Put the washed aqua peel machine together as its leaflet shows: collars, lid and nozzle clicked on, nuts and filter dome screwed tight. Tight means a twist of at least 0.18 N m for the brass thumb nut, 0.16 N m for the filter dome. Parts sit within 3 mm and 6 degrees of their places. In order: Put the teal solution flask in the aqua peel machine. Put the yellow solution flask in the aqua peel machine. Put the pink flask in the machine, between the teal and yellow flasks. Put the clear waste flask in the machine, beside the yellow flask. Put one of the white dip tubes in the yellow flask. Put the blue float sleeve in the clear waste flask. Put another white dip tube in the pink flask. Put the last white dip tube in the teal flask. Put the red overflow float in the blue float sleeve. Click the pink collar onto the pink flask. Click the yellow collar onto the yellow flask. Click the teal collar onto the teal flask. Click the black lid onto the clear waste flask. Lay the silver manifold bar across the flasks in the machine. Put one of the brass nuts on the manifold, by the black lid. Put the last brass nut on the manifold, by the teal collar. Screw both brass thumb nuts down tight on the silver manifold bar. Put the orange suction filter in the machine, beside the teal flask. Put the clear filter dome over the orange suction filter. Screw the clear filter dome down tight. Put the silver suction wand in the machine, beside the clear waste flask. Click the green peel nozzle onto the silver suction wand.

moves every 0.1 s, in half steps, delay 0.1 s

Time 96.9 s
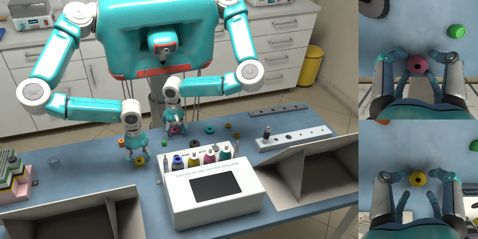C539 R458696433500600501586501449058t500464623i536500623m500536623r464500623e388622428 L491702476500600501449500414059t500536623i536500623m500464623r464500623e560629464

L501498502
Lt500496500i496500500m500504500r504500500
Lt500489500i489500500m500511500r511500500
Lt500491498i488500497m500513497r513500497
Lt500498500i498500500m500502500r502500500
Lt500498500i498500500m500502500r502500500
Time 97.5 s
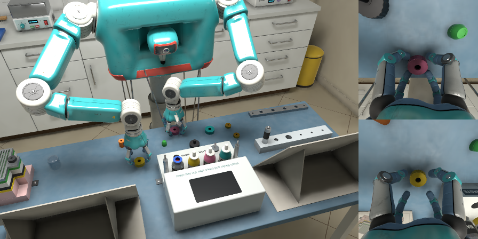C539 R458696433500600501586501449058t500464623i536500623m500536623r464500623e388622428 L491702476500600500449500414042t500528623i528500622m500472623r472500623e560629465

Lt500487495i482500493m500518493r518500493
Lt500474487i466500481m500535480r535500480
Lt500470481i460500471m500540470r540500470
L500494500t500473484i463500475m500537474r537500474
L500480500t500475486i466500478m500535478r535500477
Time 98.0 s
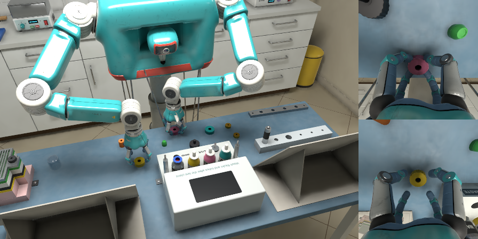C539 R458696433500600501586501449058t500464623i536500623m500536623r464500623e388622428 L491702476500600500449500414033t500523621i523500621m500477621r477500621e560629465

L503462496t500476487i467500480m500533479r533500479
L510444481t500477488i468500481m500532481r532500481
L521432462t500478488i469500482m500531481r531500481
L533434442t500479489i470500482m500530482r531500482
L541438427i470500483m500530483r530500483
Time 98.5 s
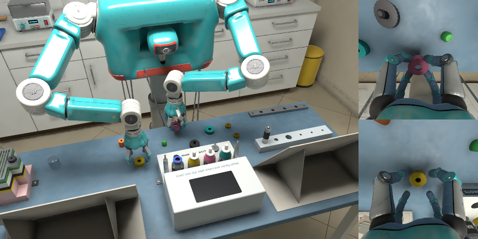C539 R458696433500600501586501449058t500464623i536500623m500536623r464500623e388622428 L494691471499600500449500414034t500523621i523500621m500477621r477500621e564622462

L544440421
L546440420i471500483
L544440421
L543440419m500529483
L545440418
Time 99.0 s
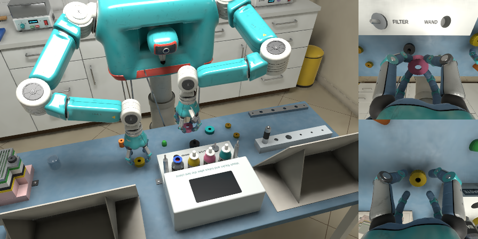C539 R458696433500600501586501449058t500464623i536500623m500536623r464500623e388622428 L506674450500600500449500414034t500523621i524500621m500476621r477500621e576607460

L546442420
L542452429
L537466436
L533482438
L531498443
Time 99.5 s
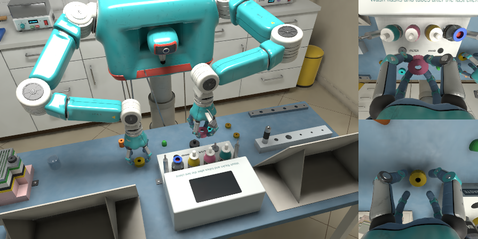C539 R458696433500600501586501449058t500464623i536500623m500536623r464500623e388622428 L518661429500600501449500414034t500523621i524500621m500476621r477500621e581597460

L521514462
L510522481
L504514495
hold
hold
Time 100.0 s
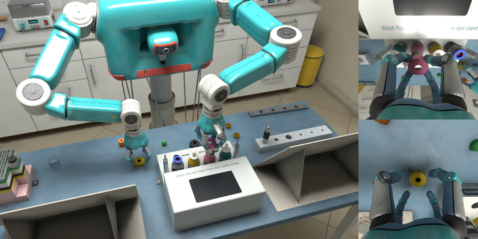C539 R458696433500600501586501449058t500464623i536500623m500536623r464500623e388622428 L523664419500600501449500414034t500523621i524500621m500476621r477500621e581598460

hold
hold
R498512501 L502506504
R500528500 L505514504501500502500
R501530502 L504514503
R501522502t500504500i496500500m500496500r504500500 L500514500
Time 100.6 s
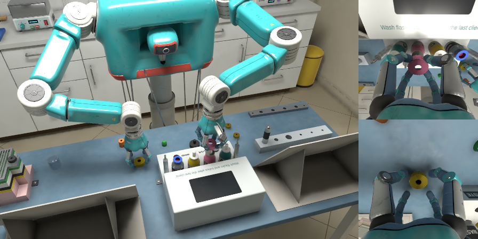C539 R458699433500600501586501449058t500464623i536500623m500536623r464500623e389623428 L523666420499600501449500414034t500523621i524500621m500476621r477500621e581599461

R499512503t500509500i492500500m500492500r508500500 L498524501
Rt500509498i487500497m500487497r514500497 L499532503t500476487i467500479m500534479r534500478
Rt500503500i497500500m500498500r503500500 L501534502t500473483i462500473m500538473r538500472
R500496500t500504500i496500500m500496500r504500500 L501530502t500472483i462500472m500538472
Rt500511497i486500495m500486495r514500495 L499522503
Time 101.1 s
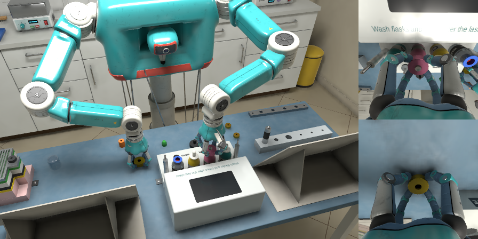C539 R458703433500600501586501449041t500472622i526500622m500526622r474500622e389625429 L523674419499600501449500414033t500523621i523500621m500477621r477500621e580603461

Rt500524488i468500482m500468482r532500482 L499514503m500538472
Rt500526485i465500477m500465478r536500477 L501518502
Rt500519490i473500485m500473486r527500485 L501524502
Rt500518491i473500486m500474487r527500486 L502528504
L502530504
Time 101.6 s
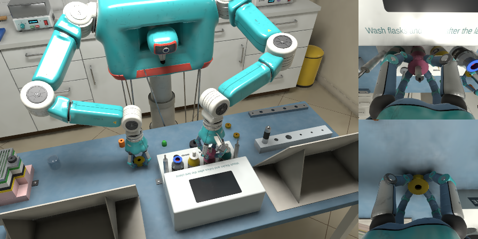C539 R458703433500600501586501449033t500477622i524500621m500523621r477500621e389625429 L523677419499600500449500414033t500523621i523500621m500477621r477500621e579605461

Rm500473486 L502524504
L502514504
L502504504
Ri474500487m500474487r526500486 L502496504
L502488504
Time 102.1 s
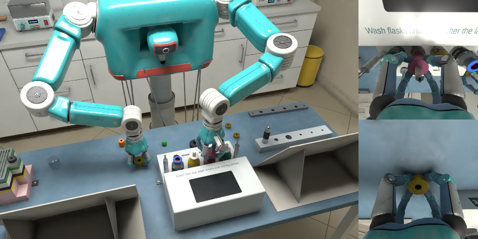C539 R458703433500600501586501449034t500477622i524500621m500524621r476500622e389625429 L523677419499600500449500414033t500523621i523500620m500477620r477500621e580605461

L501482502
L498482501
Rt500517492m500475487r526500487
Ri475500487r525500487 L499496503
hold
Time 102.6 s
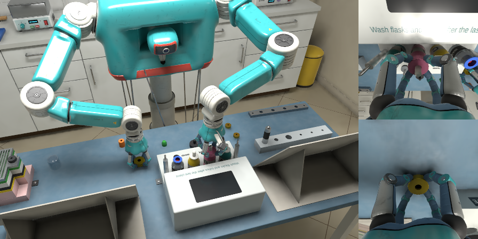C539 R458703433500600501586501449034t500476622i524500622m500524622r476500622e389625429 L523674419499600501449500414033t500523621i523500621m500477621r477500621e580604461

hold
hold
hold
L500498504
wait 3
L501506502
L501514502t500478488i469500481m500531481r531500481
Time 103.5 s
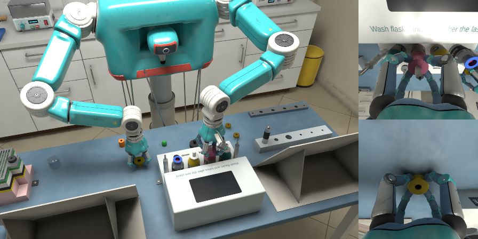C539 R458703433500600501586501449034t500476622i524500622m500524622r476500622e389625429 L523674420499600501449500414033t500523621i523500621m500477621r477500621e580604461

L499510503t500492497i488500496m500512496r512500496
Lt500501500i501500500m500499500r499500500
Lt500502500i501500500m500499500r498500500
Lt500503500i502500500m500498500r498500500
Lt500503500i503500500m500497500r497500500
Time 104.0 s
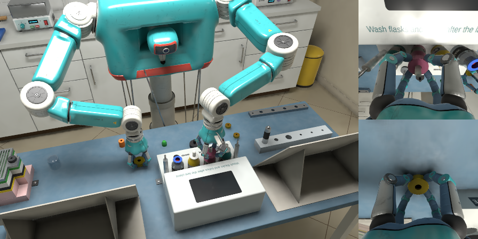C539 R458703433500600501586501449034t500476622i524500622m500524622r476500622e389625429 L523676420499600501449500414038t500526622i526500621m500474622r474500622e580605461

Lt500503500
Lt500501500
Lt500502501i503500501m500497501r497500501
Lt500503501i504500501m500496501r496500501
L500494500t500503501i504500501m500496501r496500501
L500482500t500503501i503500501
R499496503t500516493i476500488m500476488 L499464503
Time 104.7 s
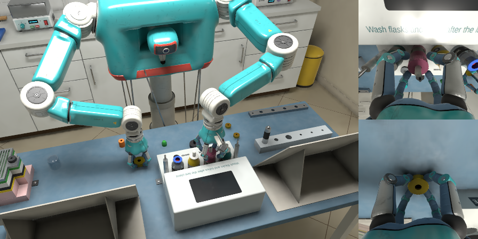C539 R458703433500600501586501449034t500476622i524500622m500524622r476500622e389625429 L524676420499600501449500414050t500531623i532500622m500469623r469500623e580605461

R499482503 L500444504m500499500r499500500
R501464502 L499432507t500504500i504500500m500496500r496500500
R508440498e502468483 L500438518
R516422496m500477488r524500488e510458477 L502454530
R531416491 L504478547
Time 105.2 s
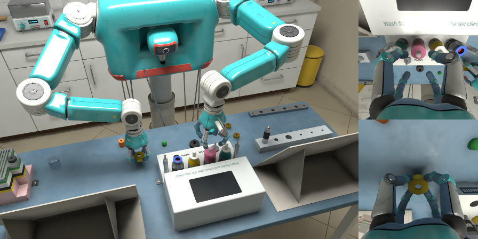C539 R459693432500600501586500449034t500476622i524500622m500524622r476500622e389621427 L524662422499600501449500414058t500536623i535500623m500465623r465500623e583597461

R549414486 L505500563
R561418482 L507522578e534506523
R564424480 L508538586
R569430480t500515493i477500489m500477489r523500489 L509548588
R570438479 L507554587
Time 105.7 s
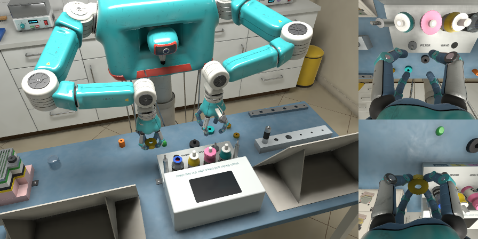C539 R474671427500600501586501448034t500476622i524500622m500524622r476500622e400611421 L526666442499600501449500414059t500536623i536500623m500464623r464500623e591598466

R577452476 L507556582
R585466474 L507558582
R591476471 L507558582499500498500
R591484471 L508558581
R577494476 L507556575
